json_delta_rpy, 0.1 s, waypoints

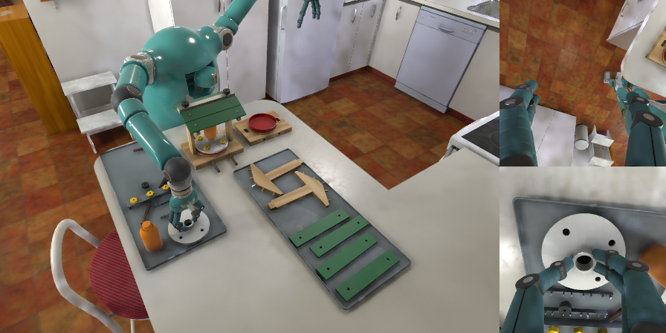R 567 -503 34, 0 -1 -100, -19 -98 1, 25, tips 0 -21 144, 12 21 146, -12 22 146. L 336 518 340, 0 0 -100, 0 -100 0, 126, tips 0 75 145, 12 -74 147, -12 -74 147. Base. Camera 1116 -854 874, -46 56 -69, 77 64 0

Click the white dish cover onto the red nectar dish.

{"right": {"position": {"x": 0.1, "y": 0.2, "z": 0.0}, "rotation": {"roll": 0.1, "pitch": -0.2, "yaw": -0.5}, "grip": 0.07, "thumb": {"thumb_x": 0.0, "thumb_y": 28.2, "thumb_z": -13.1}, "index": {"index_x": 0.0, "index_y": -23.2, "index_z": -9.1}, "middle": {"middle_x": 0.0, "middle_y": -24.1, "middle_z": -9.1}}, "left": {"position": {"x": -0.4, "y": 0.5, "z": 0.2}, "rotation": {"roll": 0.0, "pitch": 0.2, "yaw": 0.0}}, "base": {"forward": 0.2, "left": -0.3, "turn_left": 0.0}}
